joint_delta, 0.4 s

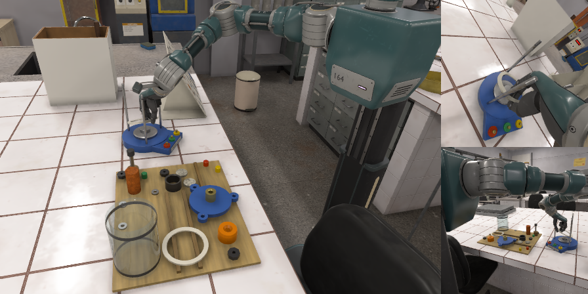R joints 78 70 -100 99 46 -84 114, 502 -447 110, -1 -1 -100, 25 -97 1, 7, tips 15 35 124, 24 57 125, 6 58 125, -10 43 56, -22 41 51. Torso joints 811. Base. Camera 785 510 644, -43 -72 -55, -87 49 4

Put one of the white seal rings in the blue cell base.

R475487490483486526521493t502512497i499494498m500494497r500500500l500500500 B500500500
